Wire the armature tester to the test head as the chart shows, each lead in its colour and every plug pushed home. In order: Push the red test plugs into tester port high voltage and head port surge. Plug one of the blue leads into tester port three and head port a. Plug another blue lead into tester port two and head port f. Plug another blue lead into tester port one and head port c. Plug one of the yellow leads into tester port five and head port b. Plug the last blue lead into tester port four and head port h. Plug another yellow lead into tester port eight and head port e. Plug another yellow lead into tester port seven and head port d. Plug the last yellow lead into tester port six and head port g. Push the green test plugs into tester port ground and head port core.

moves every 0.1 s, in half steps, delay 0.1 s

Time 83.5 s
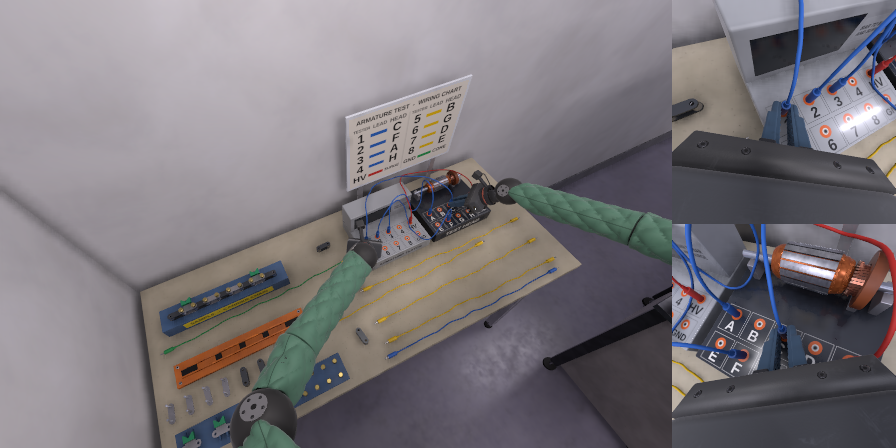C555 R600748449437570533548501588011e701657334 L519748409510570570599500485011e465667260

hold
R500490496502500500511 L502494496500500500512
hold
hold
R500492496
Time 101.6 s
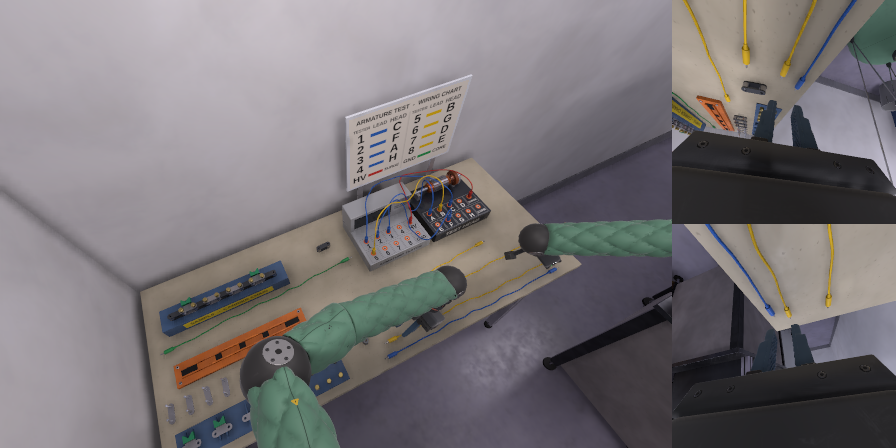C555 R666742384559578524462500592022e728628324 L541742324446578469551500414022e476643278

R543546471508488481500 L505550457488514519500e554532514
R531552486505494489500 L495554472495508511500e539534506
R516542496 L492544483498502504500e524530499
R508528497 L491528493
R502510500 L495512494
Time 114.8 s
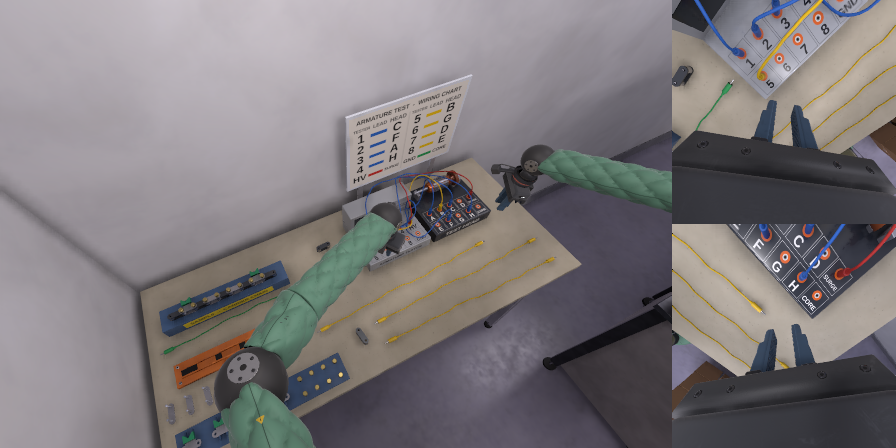C555 R632727427491600501506500600022e716631334 L529729382505600508585500448022e463642271

R481512472500478466500 L446516434470520519500e516492514
R481516470502478466500 L446518434470520521500
R478520468504478465500 L446516434470520523500
R476520468504478465500 L446514434470522523500
R475520471506478465500 L446516434472520523500
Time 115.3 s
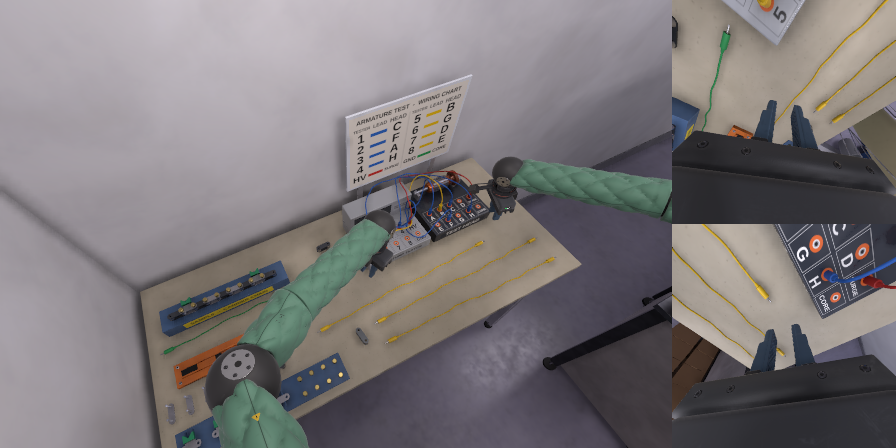C555 R627732420521598504486499599022e706634340 L515734366485597483574500433022e461638271

R475520471506478465500 L448518433475520525500e518496514
R477520470508480467500 L448516435477520527500e518494514
R476520468510478467500 L446516436475522529500e522496516
R476520468510478467500 L447516438477520529500e519502512
R474522469512478466500 L448518435477520529500e517506508
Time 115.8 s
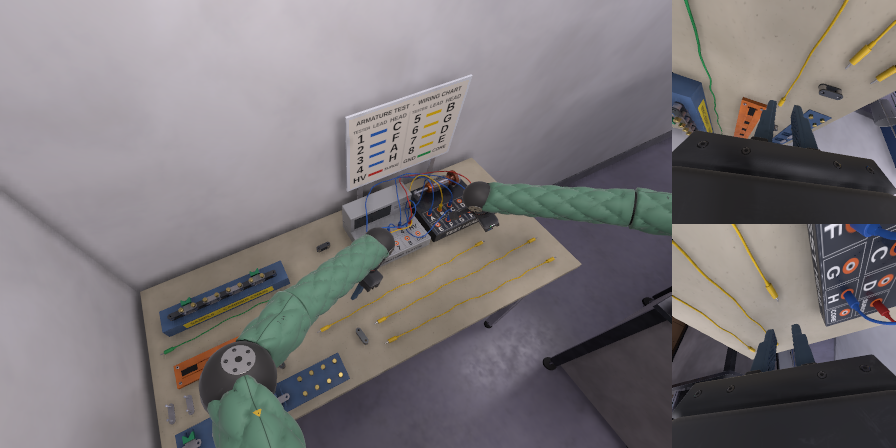C555 R620738413547586517466500594022e695639344 L501739350459585469561500421022e461635271

R477528470515478468500 L448524435479520529500e517510508
R479538472515478470500 L449534439483518526500e519516508
R490552481511484477500 L459546454488512519500
R501560492506490485500 L470554469493508511500
R506550497503496494500 L484548482
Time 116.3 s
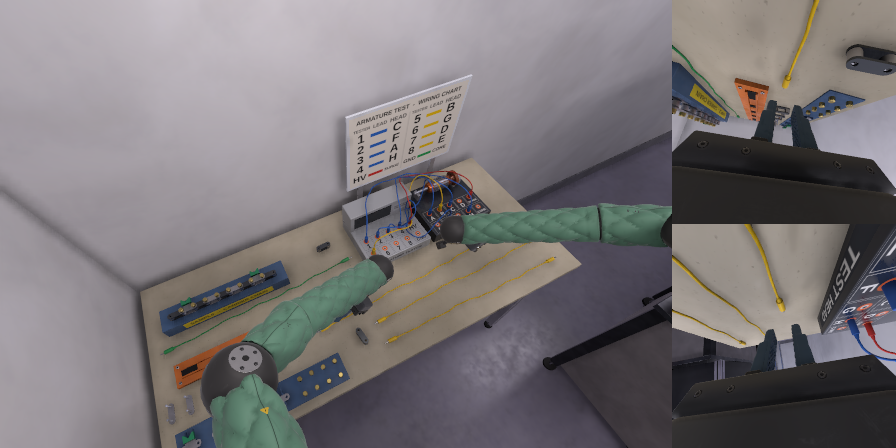C555 R617750408561571534452500588022e685647347 L490750337439571465550500413022e462638271

R508530501 L491530489
R504510500 L495510494
hold
hold
L500498498
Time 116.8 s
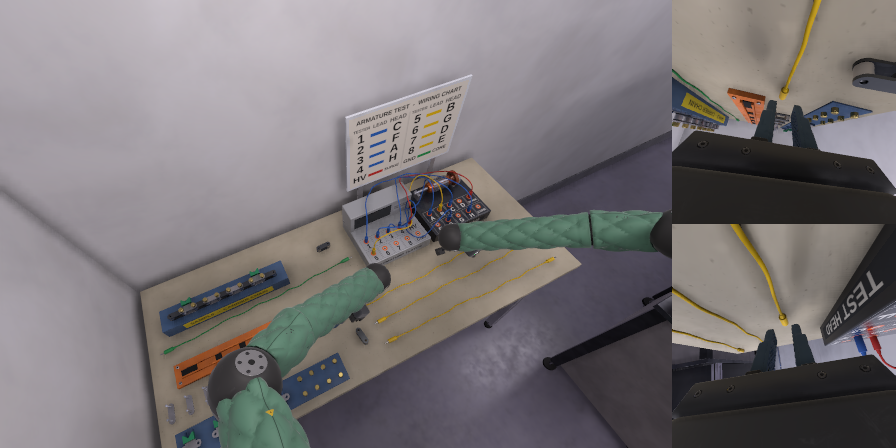C555 R618755409562571535452500587022e683649346 L489754336438571465549500413022e462641270

hold
hold
R500498498
R500498498
hold
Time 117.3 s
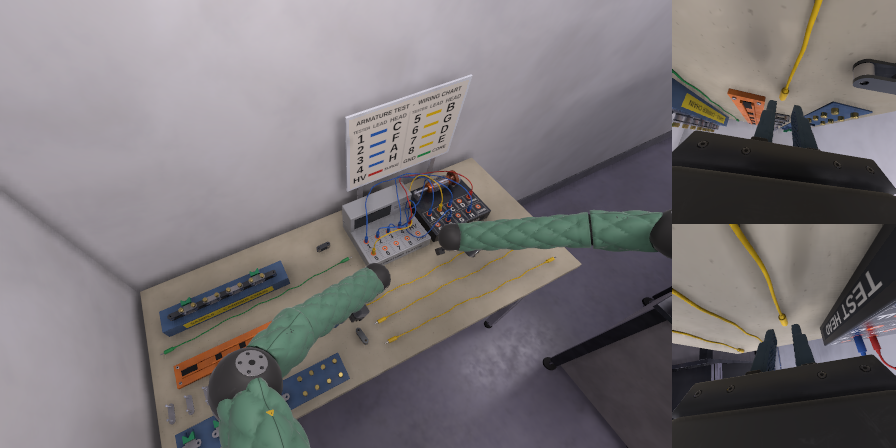C555 R618755409562571534452500587022e683649346 L489754336439571465549500413022e462641270

hold
R508504501 L491506493500500502500
R517514506 L485518490
R521522510e484510502 L480526486500498500500
R521522510 L478524486
R517518506 L481520488
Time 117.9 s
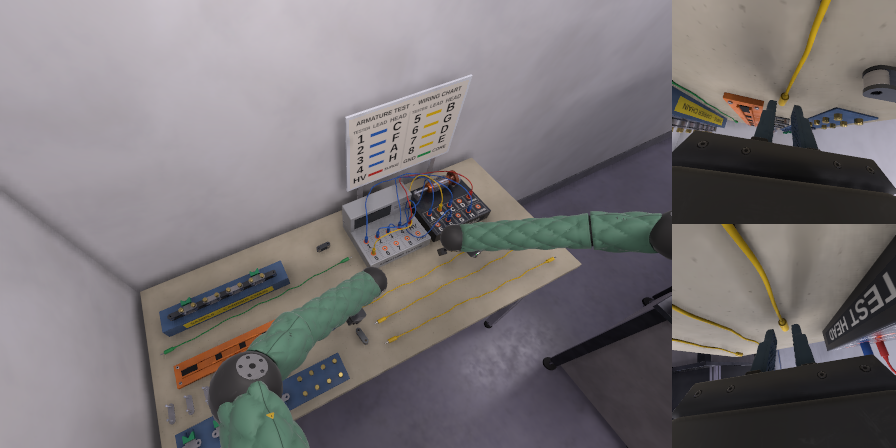C555 R621759411562571534452500588022e683650346 L485759334438570465550500413022e461644269

R510512501 L489516491
R506506501 L495510494
R504502500 L497504494
R502500498
hold
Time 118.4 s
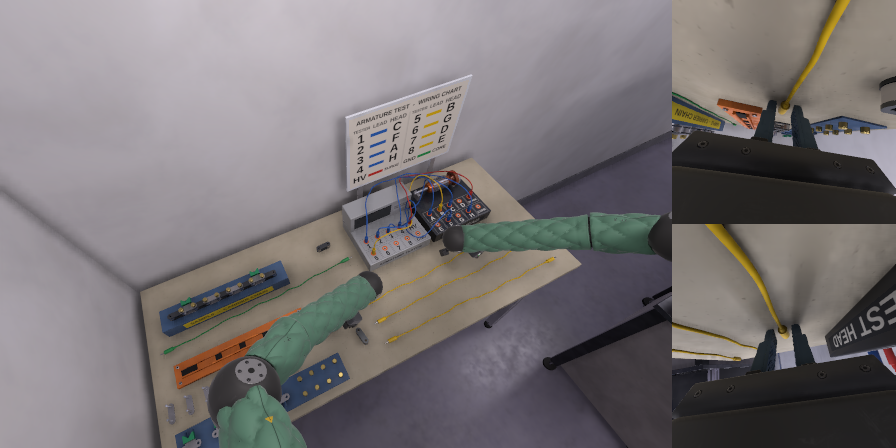C555 R623762412562571534452500588022e683650346 L483762334438571465550500413022e461646268

R500498498500498500478 L500500498500500500478
hold
hold
hold
hold
hold
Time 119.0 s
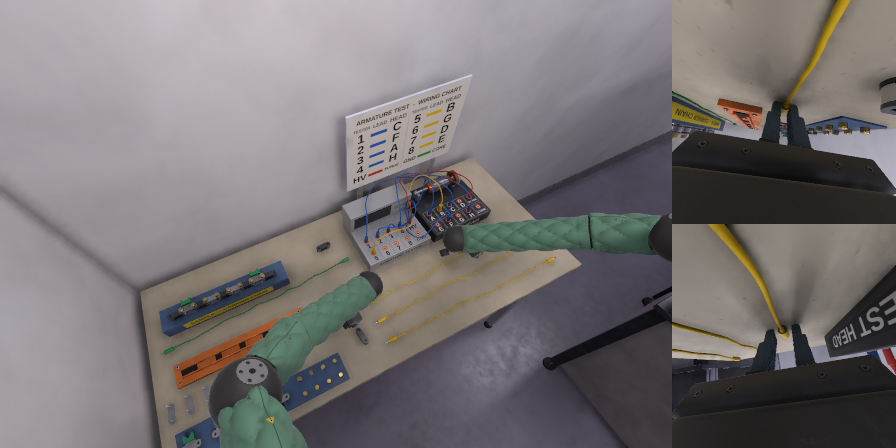C555 R623762412562571535451500587019e683651346 L483762334438570465550500413011e462646268

hold
hold
R500498498500500500500
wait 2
R498480500499504506500 L505480506504498496500e505490506
R496458504495508513500 L510458515507494489500e494480505
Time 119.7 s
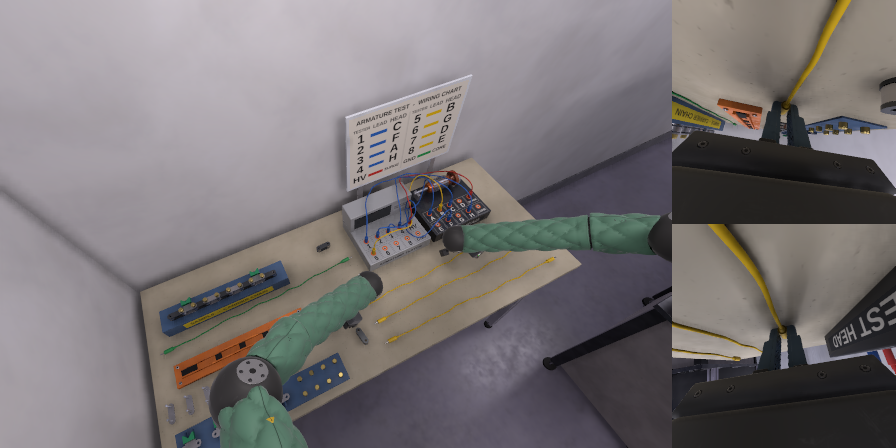C555 R623761412561571534452500588010e684650346 L484761334439571465550500413011e461645268

R495428511490514519500 L513428527510488483500e482466498
R494410515487518524500 L518410530514484478500e473462493
R494400517487520528500 L516396534518484478500e469458489
R496400519489520529500 L516396534518484478500e470464487
R496402521489520529500 L514398535517484476500e475466491
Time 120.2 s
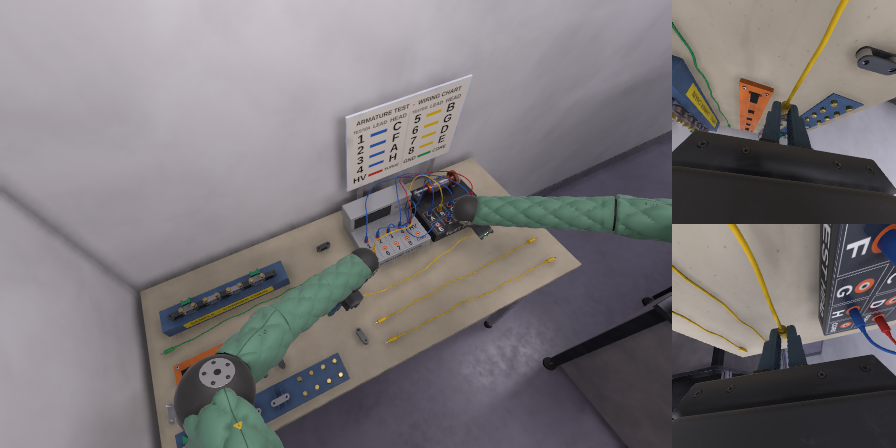C555 R622740417548586518466499594010e694639345 L488739343457585468560501420011e451633265

R498406520489520529500 L514402539517484476500e479468490
R493410525491520529500 L517404546520482478500e487474495
R491414529493520529500 L518410556522482477500e494480499
R488424536493520529500 L522422568524482477500
R483432542495520531500 L521432580526480477500
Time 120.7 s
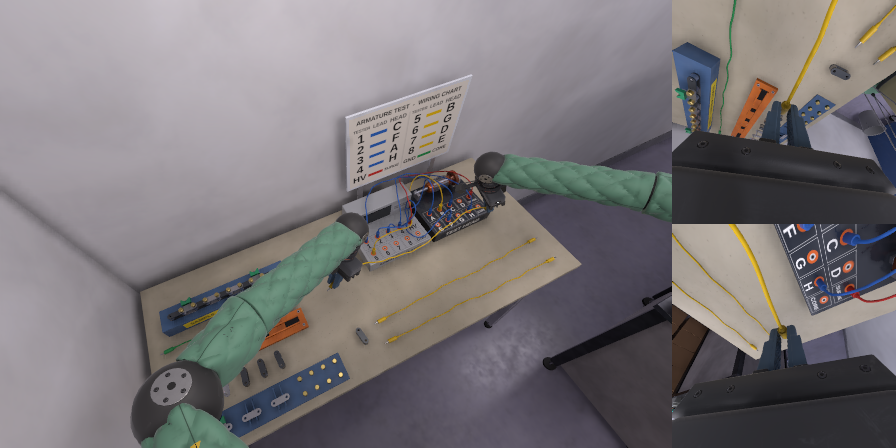C555 R620718424526597504483500599010e702632343 L493716357480596480572500431011e444624261

R477442549497520530500 L520444592526480477500
R474450555497520530500 L521456600528482479500
R469460564497520530500 L524472606528482481500e551518539
R466468570500520532500 L524482610528482481500e561522545
R462478577502518532500 L522488610526482483500e570528546
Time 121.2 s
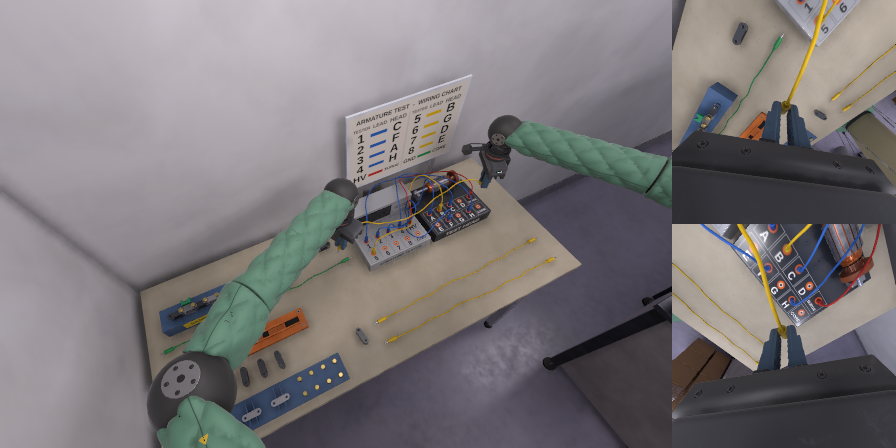C555 R613707440499600499501501600010e698631345 L499706383501600500583500444011e451626267

R459482581504520532500 L523490612528482485500e576532548
R456490571505520530500 L526490610531482486500e580528551
R458494557505520530500 L532494603531482486500
R457502533506520532500 L550502587533482486500
R458510505508520531500 L567514563533482486500
